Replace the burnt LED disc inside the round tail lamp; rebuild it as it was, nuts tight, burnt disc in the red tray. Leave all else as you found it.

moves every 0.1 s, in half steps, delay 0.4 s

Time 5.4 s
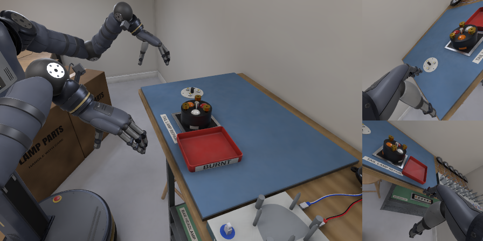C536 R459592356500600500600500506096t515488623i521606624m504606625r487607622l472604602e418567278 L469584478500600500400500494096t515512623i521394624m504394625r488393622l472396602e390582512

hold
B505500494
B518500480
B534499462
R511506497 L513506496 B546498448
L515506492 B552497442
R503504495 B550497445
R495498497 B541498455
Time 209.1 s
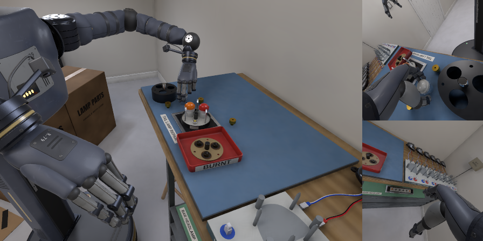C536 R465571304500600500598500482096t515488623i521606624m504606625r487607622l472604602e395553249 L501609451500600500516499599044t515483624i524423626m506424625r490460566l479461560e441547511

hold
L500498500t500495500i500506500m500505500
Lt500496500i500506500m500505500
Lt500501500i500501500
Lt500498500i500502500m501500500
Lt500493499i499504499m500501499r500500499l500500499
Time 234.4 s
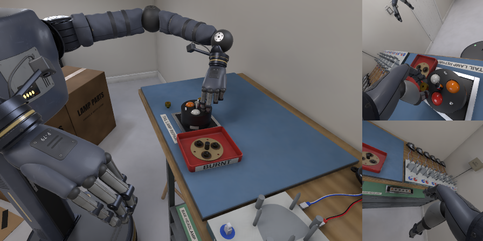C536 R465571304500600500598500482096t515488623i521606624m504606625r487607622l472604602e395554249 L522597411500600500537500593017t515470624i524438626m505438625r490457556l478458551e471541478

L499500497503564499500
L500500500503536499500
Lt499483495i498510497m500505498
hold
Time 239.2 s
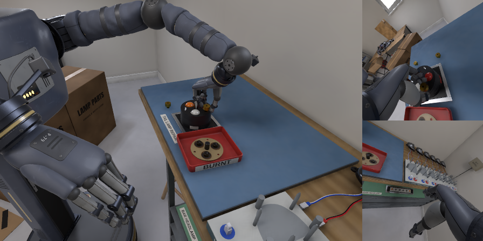C536 R465571304500600500598500482096t515488623i521606624m504606625r487607622l472604602e395553249 L522596411500600500561500421027t515475624i524432626m507433625r490460566l478461560e479528438

L498504499498504499500t500499500i500502499m500501500
Lt501493498i499505498m500503499r500500499l500499499
L497502501497514501500t501487496i498509497m500506498r500500497l501500497
L498502499500528500500t501484494i498510497m499507497l501499497
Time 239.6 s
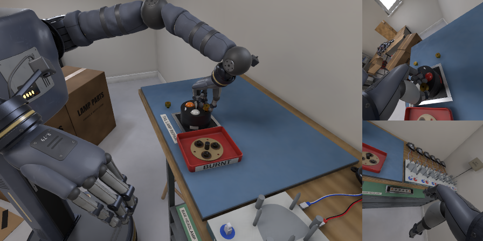C536 R465571304500600500598500482096t515488623i521606624m504606625r487607622l472604602e395553249 L522596411500600501560500420020t515470624i524437626m506434625r490460566l478461560e479528438

L500502500500554500500r500500497
L497502501498586499500i499510497m500507498r500500497l501500498e490458528
L497500501498604499500r500500497l500500498
L499500502500608500500t500487496i499509498m500505499r500500497l500500498
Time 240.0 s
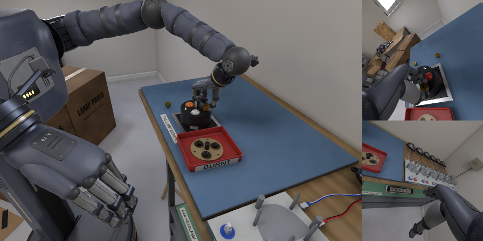C536 R465571304500600500598500482096t515488623i521606624m504606625r487607622l472604602e395554249 L522596411500600500557500418017t515469624i524437625m506435624r490460565l479461558e479528438

L499502502500610500500t500484495m500506498r500500497l500500498
L499502502500610500500l500499498e483486581
L499502502500608500500i498508497r500499498l500499498
L499502502500608500500l500499498
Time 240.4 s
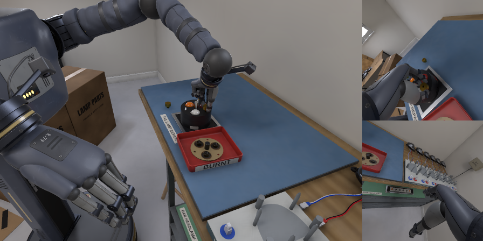C536 R465571304500600500598500482096t515488623i521606624m504606625r487607622l472604602e395553249 L522597410500600500505500400016t516468624i524438625m506436624r490460561l479460555e477521444

L499502502498608499500e470516601
L499500502497608501500r499499499l500499499
L501500503497606501500
L501500503498602499500
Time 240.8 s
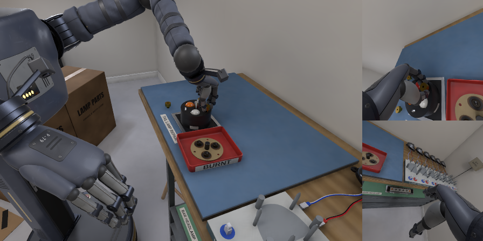C536 R465571304500600500598500482096t515488623i521606624m504606625r487607622l472604602e395553249 L522597410500600500431500428016t516468624i524439625m506436624r491460558l479460553e473517460

L501500503498592499500r500499499
L502502501500578500500e476508537
L502502501500570500500
L504500502498566499500
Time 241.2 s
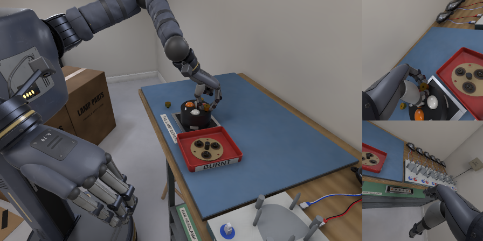C536 R465571304500600500598500482096t515488623i521606624m504606625r487607622l472604602e395553249 L521597411499600500400499500016t515468624i524439625m506436624r490459557l478458551e466520480

L504500502498564499500t500487496i498507498m500505498r500499499
L504500502500564500500t500489497m500504499
L504500502500564500500t500486496i498508498m500505498
L502500501500572500500t500484495i499509497m500506498
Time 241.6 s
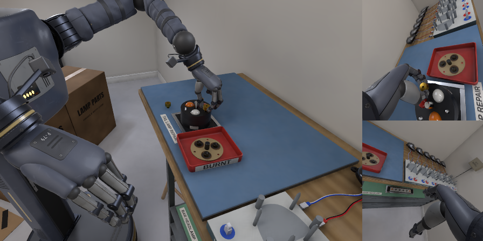C536 R465571304500600500598500482096t515488623i521606624m504606625r487607622l472604602e395554249 L521597411500600501418499557016t515468624i524439625m506436624r490458556l478458551e461523489

L502500501500580500500
L503500499500588500500
L503500499500598500500e548528435
L503500499500608500500
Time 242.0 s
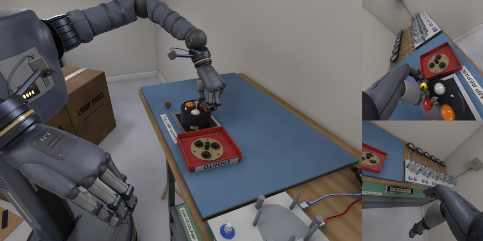C536 R465571304500600500598500482096t515488623i521606624m504606625r487607622l472604602e395554249 L521597411500600501453499588017t515469624i524439625m506436624r490457556l478458551e461531491

L501500498500610500500
L501502498502610501500e547508387
L501502498503610499500
L501500498503604499500
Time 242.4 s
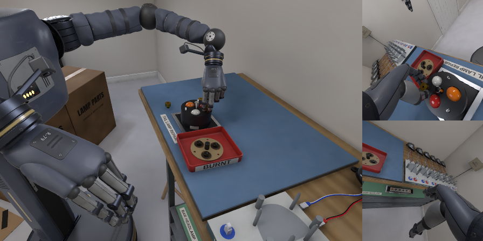C536 R465571304500600500598500482096t515488623i521606624m504606625r487607622l472604602e395554249 L522597411500600500515500599016t515468624i525439625m506436624r490457556l478458551e468540483

L499500497502582501500
L499500497504556502500
L499500497504530500500
hold
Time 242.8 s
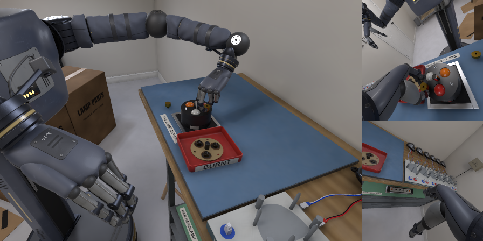C536 R465571304500600500598500482096t515488623i521606624m504606625r487607622l472604602e395554249 L522597411501600499582500557016t515468624i525439625m506436625r490457556l478458551e478542462

hold
L498500499502500501500
Lt499490497i498506499m500504499
Lt500498500i500501500m500501500
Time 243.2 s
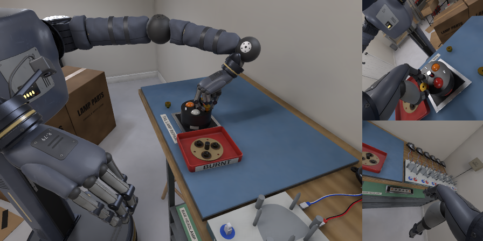C536 R465571304500600500598500482096t515488623i521606624m504606625r487607622l472604602e395554249 L522597411500600499599500517016t515468624i525439625m506436625r490457556l478458551e480543449

L499500497503494499500t500501500i500499500m500499500
L499500497502480501500t500502500i500498500m500498500e495492513
L500502500500460500500t500503500i500496500m500496500
L499500502500428500500m500498500
L499500502500402500500
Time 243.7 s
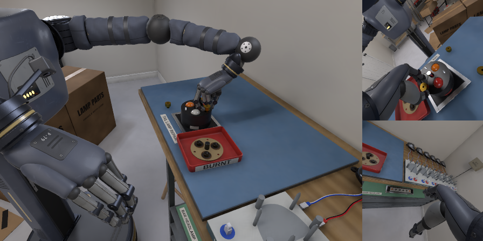C536 R465571304500600500598500482096t515488623i521606624m504606625r487607622l472604602e395554249 L522597411500600499599500517018t516470624i525438626m506436625r490457556l478458551e480543449

L500498504500392500500i500499500r500500501e467494611
L498498504500390500500
L497498501500390500500t500501500i500498500r500501503l501502502e451484603
L498498499500392500500i499498500r500501504l501503503
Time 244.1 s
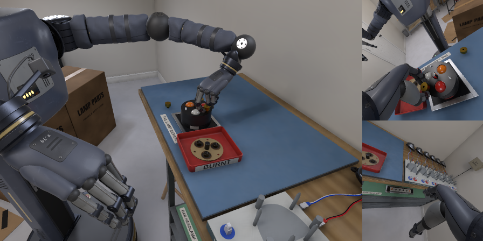C536 R465571304500600500598500482096t515488623i521606624m504606625r487607622l472604602e395553249 L522597410500600500584500554024t516473624i525434626m506433625r490457556l478458551e479542457

L500498500498396499500m500499501l500502505e451470572
L499498502498404499500r500501506e458450550
L497500501498418499500m500499500l500501503
L498500499500430500500r500501504l501500502
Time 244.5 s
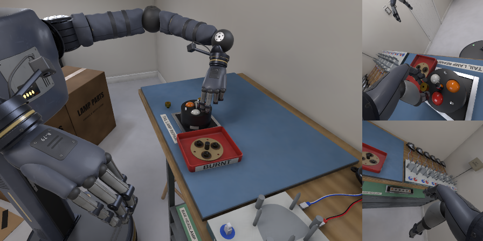C536 R465571304500600500598500482096t515488623i521606624m504606625r487607622l472604602e395553249 L522597411500600501519499598026t516473624i525433626m506433625r490458558l479460552e470541480

L498500499500436500500l501500502
L498498499500438500500t499501500r500500501e493466496
L498500499500436500500r500500501l500500501e498490499
L501500498500436500500l500500501e508518497
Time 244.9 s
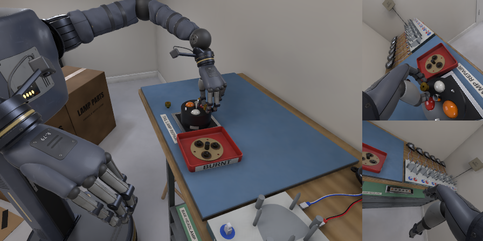C536 R465571304500600500598500482096t515488623i521606624m504606625r487607622l472604602e395553249 L521597411500600501455499589027t516474624i524432626m506432625r490459564l478462557e462532491

L503500499500432500500e513532496
L502500501500416500500e524536481
L501500498500400500500
L501498498500392500500
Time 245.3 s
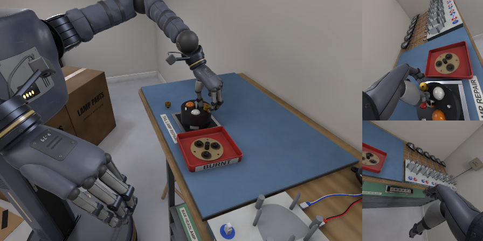C536 R465571304500600500598500482096t515488623i521606624m504606625r487607622l472604602e395554249 L521597411500600501420499559028t515474624i524432626m506432625r490460566l479461559e460526491

L501498498501390498500e548486412
L501500498502390501500
L503500499502390501500e540490401
L500502500502390501500
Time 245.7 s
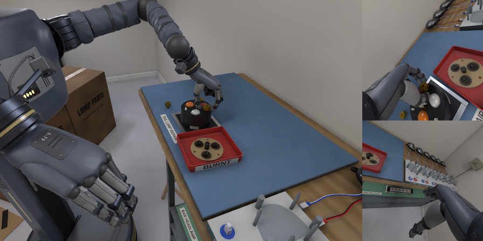C536 R465571304500600500598500482096t515488623i521606624m504606625r487607622l472604602e395553249 L521597411499600500400499499028t515475624i524432626m506432625r490460566l479461559e465532486

L500500500502390501500e526496407
L498502499501390503500e517480407
L500498500501390503500e509472410
L500498500502390501500e506492424
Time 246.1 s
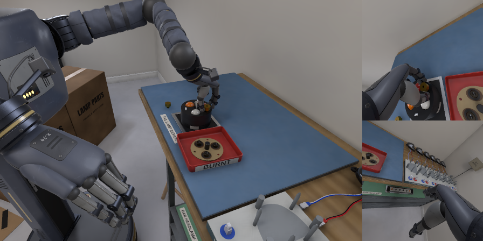C536 R465571304500600500598500482096t515488623i521606624m504606625r487607622l472604602e395553249 L522597411501600499432500427028t515475624i524432626m506432625r490460566l479461559e474530468

L502498501500394500500e506504437
L502500501500414500500
L502500501500438500500e500500466
L497502501500466500500
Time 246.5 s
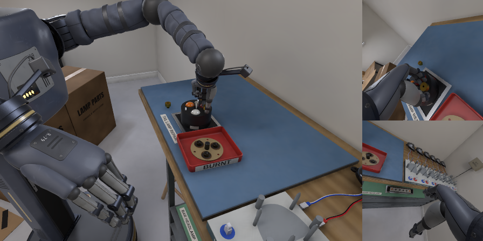C536 R465571304500600500598500482096t515488623i521606624m504606625r487607622l472604602e395553249 L522597411500600500507500400028t515475624i524432626m506432625r490460566l479461559e478527449

L496500498498488499500
Lm499498501
hold
Lt500496500i500506500m499502501
